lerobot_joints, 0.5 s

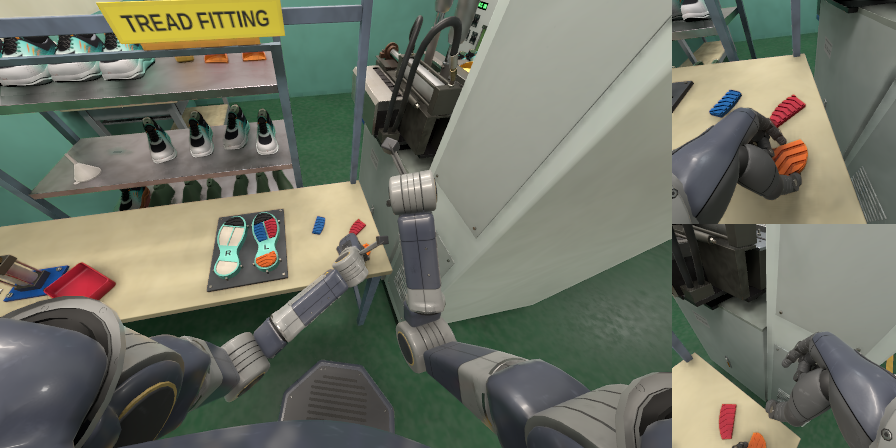R joints -21 33 -1 106 -31 -101 73, 545 -113 1075, 41 28 -86, 55 -83 -1, 32, tips 15 14 124, 15 80 126, 6 43 74, -10 40 66, -22 39 59. L joints -13 14 -30 81 -27 -60 93, 516 -35 843, 27 -42 -86, -85 -53 0, 27, tips 15 -18 125, 15 -76 125, 7 -43 73, -10 -41 65, -21 -39 58. Torso joints 651. Base. Camera 108 9 1505, 61 7 -79, 12 -99 0
{"right_j1.pos": -21.4, "right_j2.pos": 32.8, "right_j3.pos": -1.5, "right_j4.pos": 106.2, "right_j5.pos": -30.7, "right_j6.pos": -101.2, "right_j7.pos": 73.0, "right_grip.pos": 34, "right_thumb_x.pos": 14.7, "right_thumb_y.pos": 14.1, "right_thumb_z.pos": 124.3, "right_index_x.pos": 15.1, "right_index_y.pos": 79.6, "right_index_z.pos": 125.6, "right_middle_x.pos": 6.3, "right_middle_y.pos": 43.4, "right_middle_z.pos": 74.1, "right_ring_x.pos": -9.8, "right_ring_y.pos": 39.9, "right_ring_z.pos": 65.7, "right_little_x.pos": -21.6, "right_little_y.pos": 38.9, "right_little_z.pos": 59.3, "left_j1.pos": -13.3, "left_j2.pos": 14.0, "left_j3.pos": -29.5, "left_j4.pos": 81.5, "left_j5.pos": -26.8, "left_j6.pos": -59.8, "left_j7.pos": 93.2, "left_grip.pos": 28, "left_thumb_x.pos": 15.0, "left_thumb_y.pos": -17.6, "left_thumb_z.pos": 124.7, "left_index_x.pos": 14.8, "left_index_y.pos": -76.0, "left_index_z.pos": 125.4, "left_middle_x.pos": 6.6, "left_middle_y.pos": -43.4, "left_middle_z.pos": 72.9, "left_ring_x.pos": -9.5, "left_ring_y.pos": -40.7, "left_ring_z.pos": 64.7, "left_little_x.pos": -21.2, "left_little_y.pos": -39.1, "left_little_z.pos": 58.5, "t1.pos": 650.8, "forward.pos": 0.0, "left.pos": 0.0, "turn_left.pos": 0.0}

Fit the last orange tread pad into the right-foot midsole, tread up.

{"right_j1.pos": -21.4, "right_j2.pos": 32.8, "right_j3.pos": -1.5, "right_j4.pos": 106.2, "right_j5.pos": -30.7, "right_j6.pos": -101.2, "right_j7.pos": 73.0, "right_grip.pos": 34, "right_thumb_x.pos": 14.8, "right_thumb_y.pos": 13.9, "right_thumb_z.pos": 124.3, "right_index_x.pos": 15.2, "right_index_y.pos": 79.8, "right_index_z.pos": 125.6, "right_middle_x.pos": 6.3, "right_middle_y.pos": 43.4, "right_middle_z.pos": 74.2, "right_ring_x.pos": -9.8, "right_ring_y.pos": 39.9, "right_ring_z.pos": 65.7, "right_little_x.pos": -21.4, "right_little_y.pos": 39.0, "right_little_z.pos": 59.0, "left_j1.pos": -4.0, "left_j2.pos": 7.5, "left_j3.pos": -25.0, "left_j4.pos": 102.1, "left_j5.pos": -15.1, "left_j6.pos": -65.9, "left_j7.pos": 68.3, "left_grip.pos": 25, "left_thumb_x.pos": 15.0, "left_thumb_y.pos": -19.5, "left_thumb_z.pos": 124.7, "left_index_x.pos": 15.7, "left_index_y.pos": -73.6, "left_index_z.pos": 125.5, "left_middle_x.pos": 6.6, "left_middle_y.pos": -43.5, "left_middle_z.pos": 72.3, "left_ring_x.pos": -9.7, "left_ring_y.pos": -40.0, "left_ring_z.pos": 65.4, "left_little_x.pos": -21.1, "left_little_y.pos": -39.1, "left_little_z.pos": 58.2, "t1.pos": 650.8, "forward.pos": 0.0, "left.pos": 0.0, "turn_left.pos": 0.0}
